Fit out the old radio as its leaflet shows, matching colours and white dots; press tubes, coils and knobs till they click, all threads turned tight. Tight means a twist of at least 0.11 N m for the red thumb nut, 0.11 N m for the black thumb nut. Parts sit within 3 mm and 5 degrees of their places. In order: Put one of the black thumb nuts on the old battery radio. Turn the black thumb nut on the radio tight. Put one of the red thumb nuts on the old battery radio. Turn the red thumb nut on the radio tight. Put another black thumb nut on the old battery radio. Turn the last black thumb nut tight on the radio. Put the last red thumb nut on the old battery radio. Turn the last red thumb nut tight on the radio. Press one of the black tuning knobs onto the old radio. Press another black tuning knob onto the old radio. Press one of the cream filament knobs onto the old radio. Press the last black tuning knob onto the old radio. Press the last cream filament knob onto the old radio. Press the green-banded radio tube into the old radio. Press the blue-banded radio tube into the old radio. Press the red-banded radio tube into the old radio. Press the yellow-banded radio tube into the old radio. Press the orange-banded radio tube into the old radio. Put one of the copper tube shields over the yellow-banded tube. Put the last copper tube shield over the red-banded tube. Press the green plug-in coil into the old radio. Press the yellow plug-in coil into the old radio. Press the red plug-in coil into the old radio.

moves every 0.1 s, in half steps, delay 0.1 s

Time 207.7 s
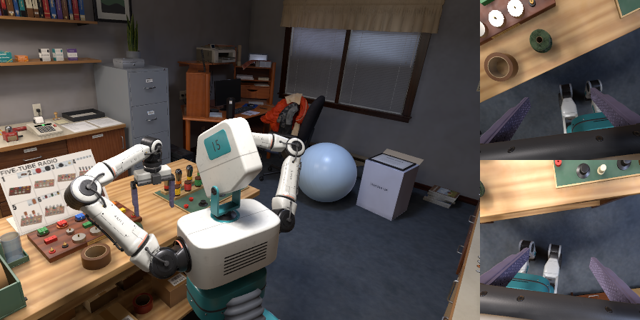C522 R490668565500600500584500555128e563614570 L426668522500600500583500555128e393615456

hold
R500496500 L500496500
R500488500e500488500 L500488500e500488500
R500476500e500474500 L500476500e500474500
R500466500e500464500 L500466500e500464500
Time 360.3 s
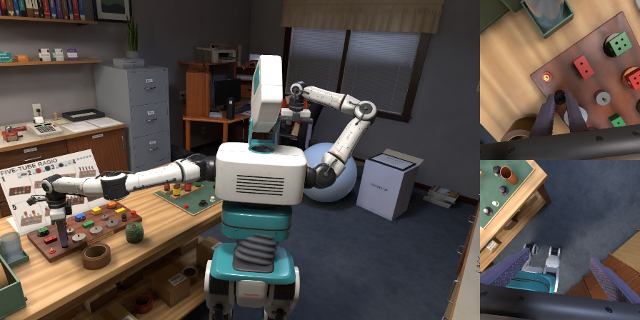C522 R568623604500600500600500494128e630571564 L332711522500600501459500591022e401629495

hold
L500500498500500500500
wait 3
L500500498500528500500
L500500498500552500500
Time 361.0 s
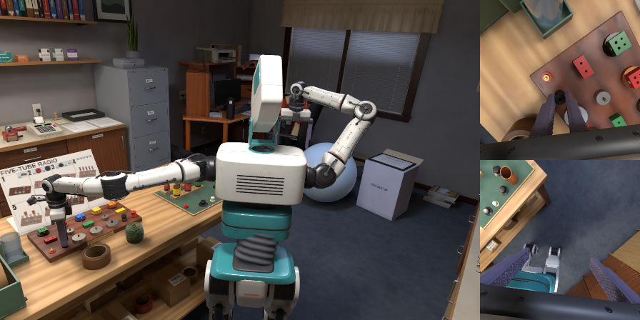C522 R568623604500600500600500494128e630571564 L332711522500600500459500591021e401629495

L502500500500540500500
L502500500498518500504
hold
L502500500500502500500
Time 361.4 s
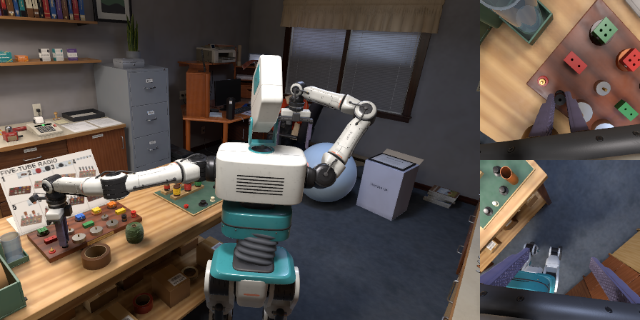C522 R568623604500600500600500494128e630571564 L332711522500600500483500599023e401629495

hold
hold
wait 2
L502500500500502500516
hold
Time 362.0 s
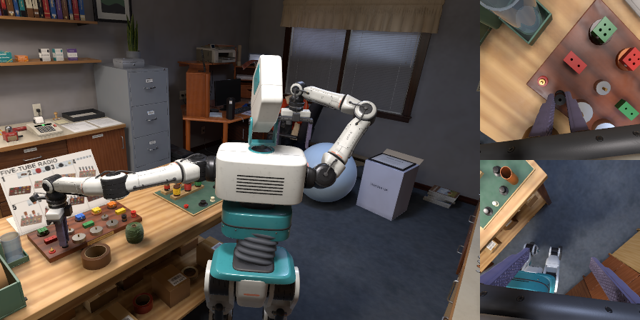C522 R568623604500600500600500494128e630571564 L332711522500600500484500599033e401629495

hold
hold
L500486502
L502460504500498500500
L518452516500490500500e507480487
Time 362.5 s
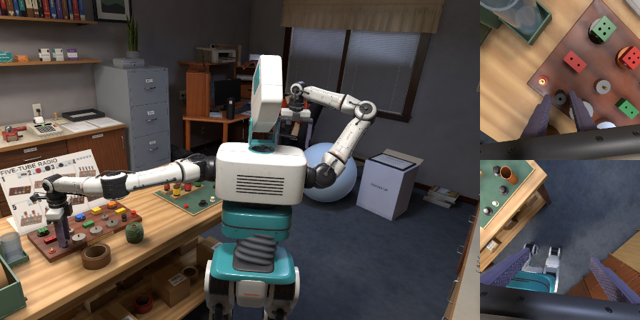C522 R568623604500600500600500494128e630571564 L332710522500600500484500599039e401628494

L542462536500478500500e514484479
L561478551500470500500e518488474
L570492560500468498500
L572500562502466498500
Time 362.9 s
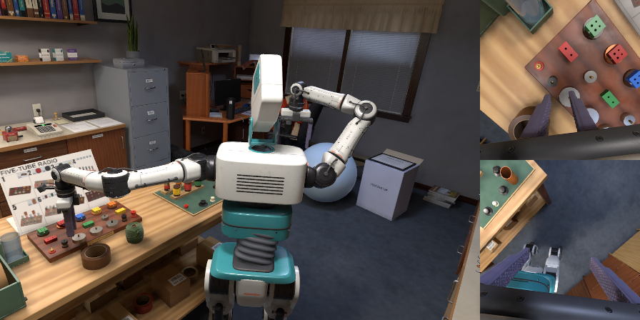C522 R568623604500600500600500494128e630570564 L341701529499600500470500595039e404624490

L572500562502464500500
L572500564502464500500
L572500564502464498500e498500502
L572502564502464498500e495504507
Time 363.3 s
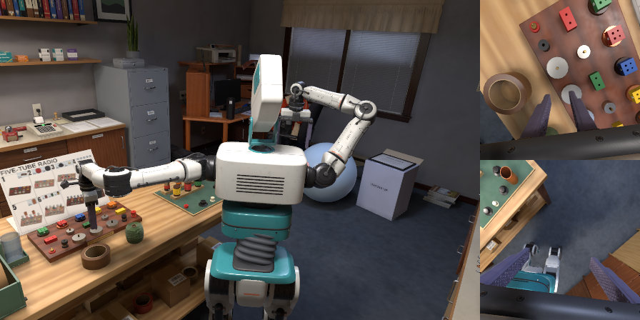C522 R568623604500600500600500494128e630570564 L356701543499600500446499584039e407621487

L572502564500464498500
L574500561500464498500
L574500563502464498500
L572500562502464498500e482508524
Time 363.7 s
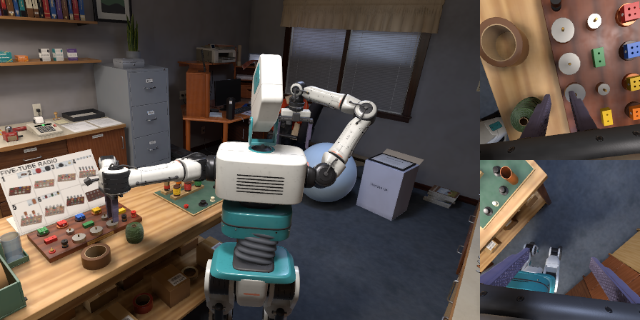C522 R568623604500600500600500494128e630570564 L373701556499600499425500566039e405620490

L572500562502464498500
L572500564500464500500
L572502564500466500500
L572502562502466498500
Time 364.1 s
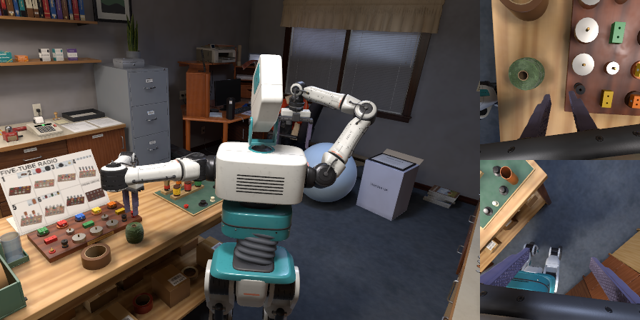C522 R568623604500600500600500494128e630570564 L389701570499600500410500544039e400621497

L572500562502464498500e473512557
L572500562500464500500e470514569
L572500562500464500500e473514575
L572500564502464500500
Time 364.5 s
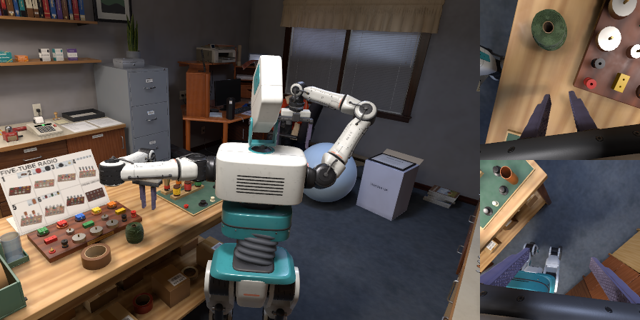C522 R568623604500600500600500495128e630570564 L405701584499600499402500518039e393623511

L572500562502464498500
L570500562500464498500
L570500562500464500500
L572500564502464500500
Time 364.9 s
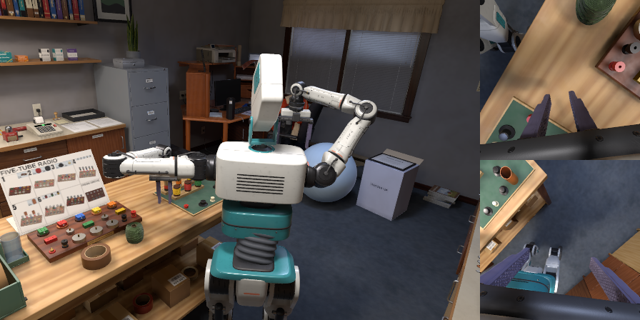C522 R568623604500600500600500494128e630570564 L421701598500600500400500491039e389625531

L574500563502464500500
L568510558500466500500
L559524551500470498500
L541536534502480498500
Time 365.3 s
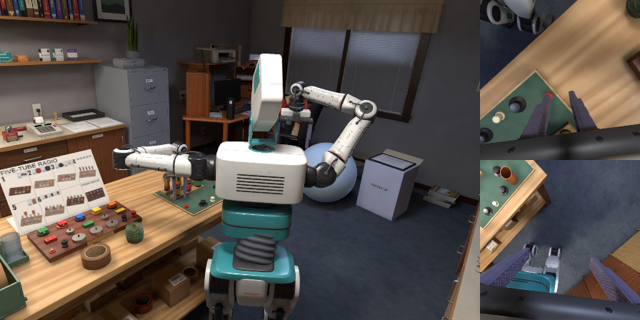C522 R568623604500600500600500494128e630570564 L436702611499600499406499465039e391626553

L520544516502490500500
L504536504
L498516500
hold
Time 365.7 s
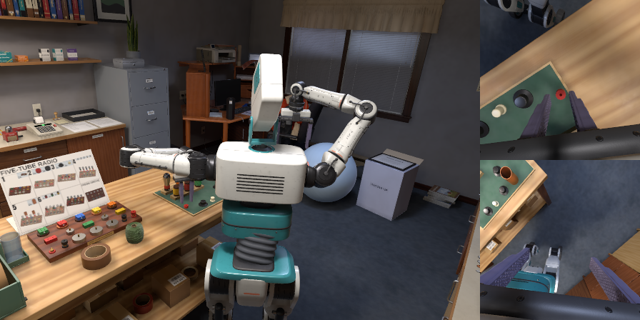C522 R568623604500600500600500494128e630570564 L442711616500600499410499456039e393629562

L500500500
hold
L500510500
L498526500
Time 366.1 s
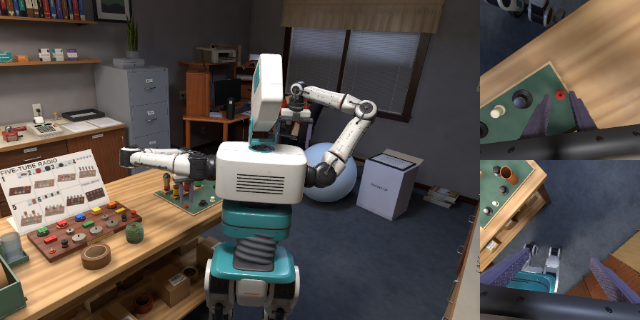C522 R568623604500600500600500494128e630570564 L442711616500600500410500456039e393629561

L498534500
L500532500
L500522500
hold
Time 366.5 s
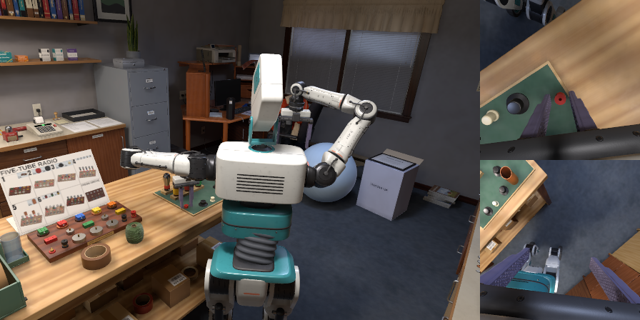C522 R568623604500600500600500494128e630570564 L442718616500600500410500456039e393630562

hold
hold
L500500500500500500461
hold
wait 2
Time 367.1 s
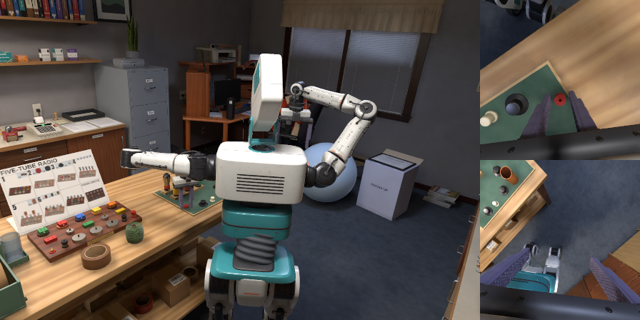C522 R568623604500600500600500494128e630570564 L442719616500600500410500456032e393631562

hold
hold
L500484500
L500458500
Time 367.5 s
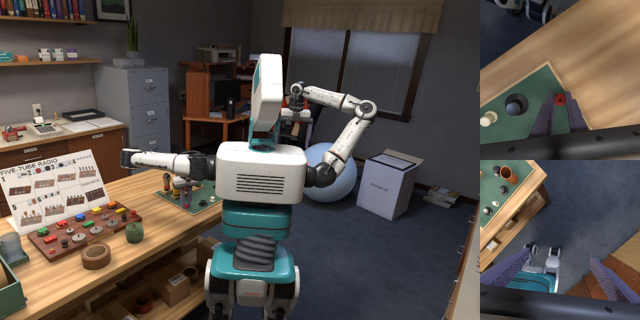C522 R568623604500600500600500494128e630570564 L442718616500600500410500456022e393631562

L491438493500496500500
L480426482500490500500
L463436465500482500500
L443466447498472500500
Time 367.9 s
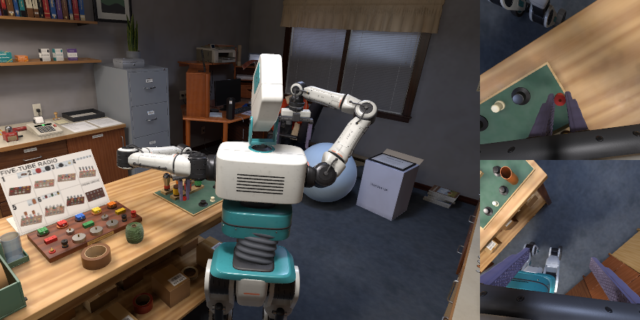C522 R568623604500600500600500494128e630570564 L439704614500600501413500451022e392628557

L430488438498466500500
L426496435500464500500e492492394
L426500435500464500500e500494396
L428500434498464500500e507498401
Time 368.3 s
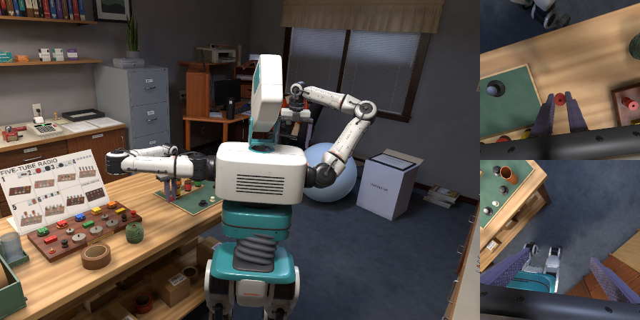C522 R568623604500600500600500494128e630571564 L423701600500600501428501430022e389625536

L428500436498464500500e516492408
L426500435498464500500e520492412
L426500435498464500500
L426500437500464500500
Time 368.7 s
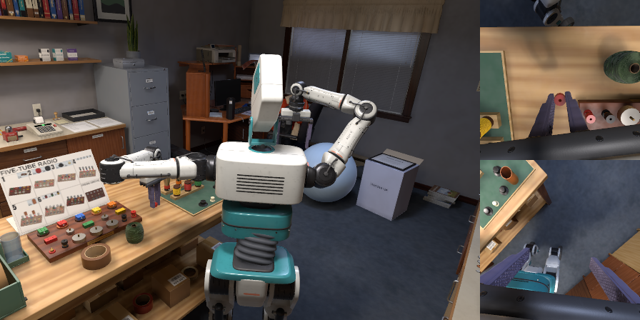C522 R568623604500600500600500494128e630570564 L407701585501600500450500413022e392624514

L428500434500466502500
L426498435500464502500
L426500435498464500500e529500449
L428500436498464500500e526502457
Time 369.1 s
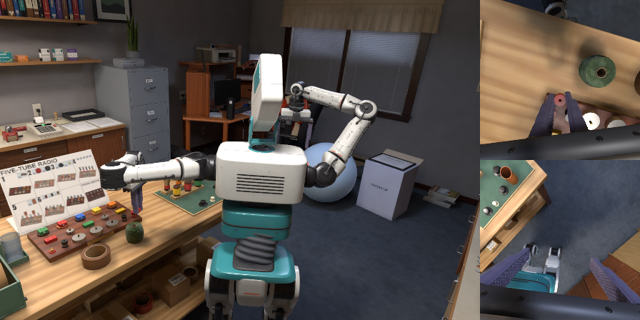C522 R568623604500600500600500494128e630570564 L391701571500600501476501403022e399621498

L428498436500464502500e527500461
L426498435500464502500e525496466
L426500435498464500500e518498476
L426500437498466500500e514502481
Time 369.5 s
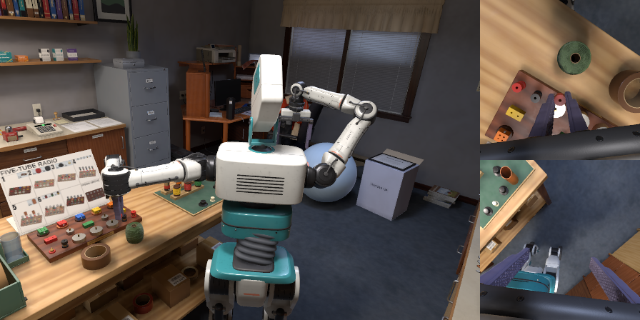C522 R568623604500600500600500494128e630571564 L374701557500600501504501400022e405622489

L428500434500466502500
L428500434500464502500
L426500435498464502500
L426500437498464500500e495506507
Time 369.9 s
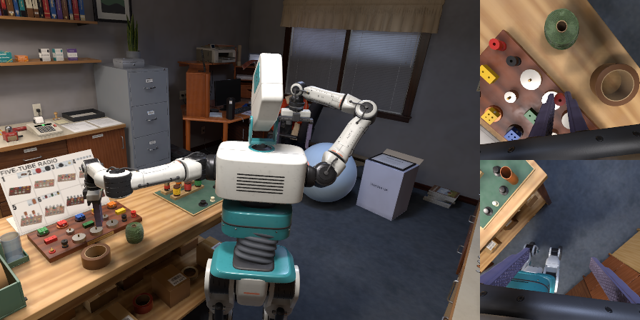C522 R568623604500600500600500494128e630570564 L358701542501600501531501405022e407622486

L426500437498464500500e491510511
L426498437500464502500
L428498436500464502500
L428500434498464502500
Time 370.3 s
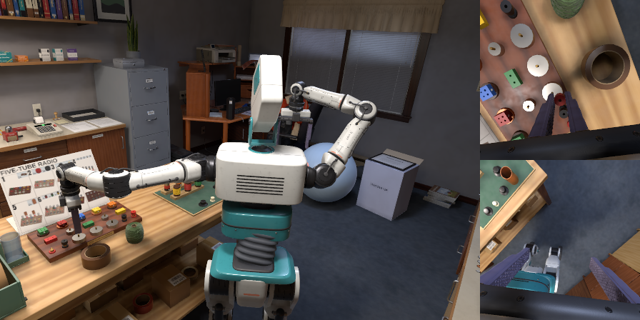C522 R568623604500600500600500494128e630571564 L342701528501600501556500417022e406623489

L428502438498466502500
L432504442498468502500
L448514457498476502500
L470530477498488502500
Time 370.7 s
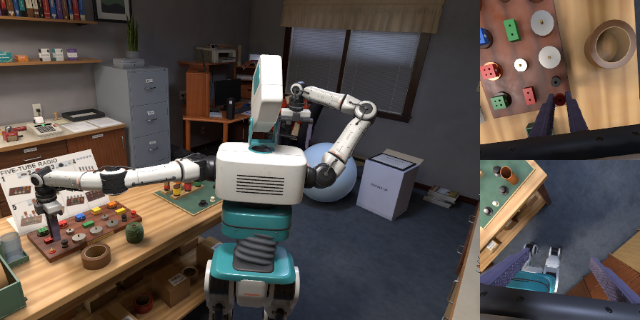C522 R568623604500600500600500494128e630571564 L327701514501600501575500434022e400625497

L487532491498496502500
hold
hold
L500500500
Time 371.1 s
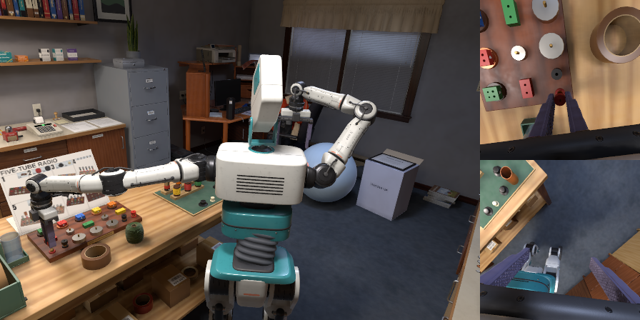C522 R568623604500600500600500494128e630571564 L324706512500600500577500436022e398628501

hold
hold
hold
L500508500
L500514500
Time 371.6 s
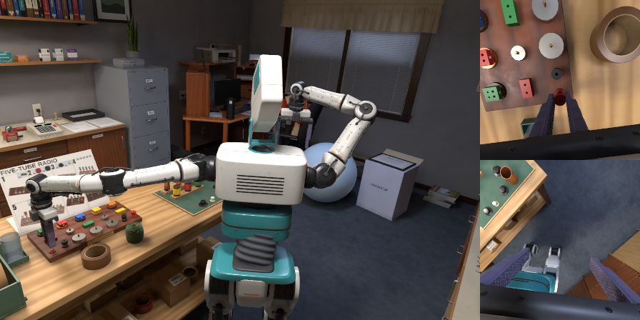C522 R568623604500600500600500494128e630571564 L324707512500600500577500436022e398628501

L500514502
L500512500
L500510500
L498510500
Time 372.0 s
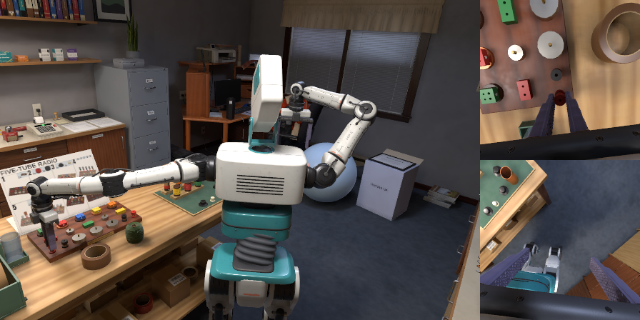C522 R568623604500600500600500494128e630571564 L324710512500600500577500436022e398629501

hold
hold
hold
L500502500500542500500e502506498
L500502500500588500500
